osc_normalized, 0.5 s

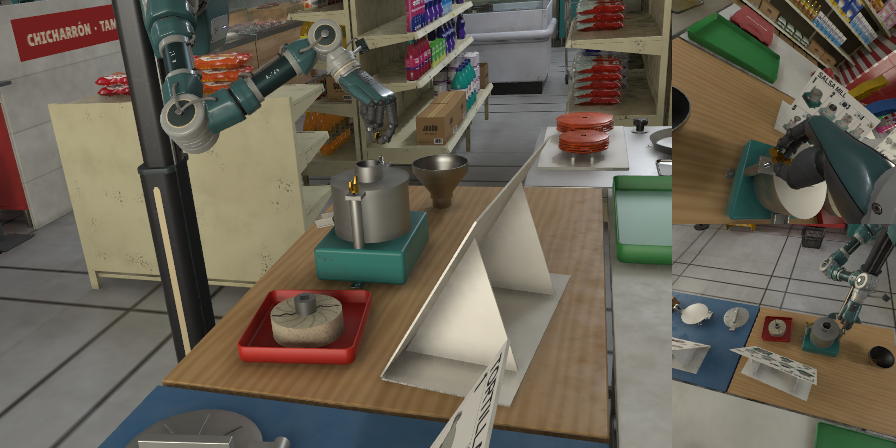R 520 -332 235, 0 0 -100, 88 -47 0, 7, tips 14 35 124, 25 59 126, 6 55 125, -10 43 56, -22 42 51. Base. Camera 652 -1729 588, -16 92 -36, 99 13 -9

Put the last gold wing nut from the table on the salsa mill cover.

[0.000, -0.006, -0.059, 0.000, 0.000, 0.000, 1.00, 0.000, 0.000, 0.000, 0.000, 0.000, 0.000, 0.000, 0.000, 0.000, 0.000, 0.000, 0.000, 0.000, 0.000, 0.000, 0.000, 0.000, 0.000]
